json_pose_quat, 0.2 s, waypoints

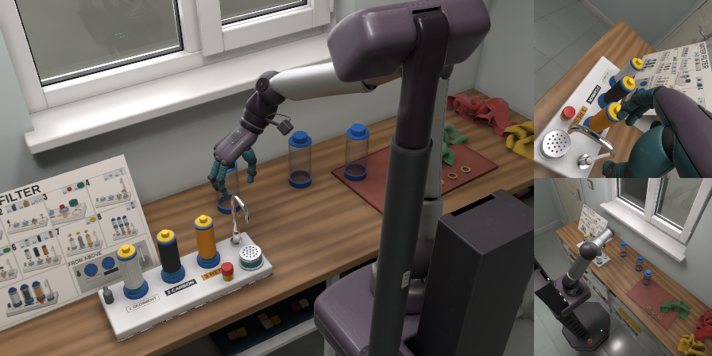R 462 173 1048, 0 0 -100, -1 100 0, 55, tips 15 12 124, 24 82 125, 7 82 125, -10 40 65, -21 38 59. Base. Camera -507 595 1868, 70 -37 -61, -49 -87 -4
{"arm": {"position": [0.462, 0.173, 1.048], "rotation": [0.002, 0.006, -1.000, 0.001], "gripper": 0.055, "thumb": [0.015, 0.012, 0.124], "index": [0.024, 0.082, 0.125], "middle": [0.007, 0.082, 0.125], "ring": [-0.010, 0.040, 0.065], "little": [-0.021, 0.038, 0.059]}, "base": [0.000, 0.000, 0.000]}

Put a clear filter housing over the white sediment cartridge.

{"arm": {"position": [0.501, 0.161, 1.069], "rotation": [0.002, 0.007, -1.000, 0.001], "thumb": [0.015, 0.011, 0.124], "little": [-0.021, 0.039, 0.059]}}
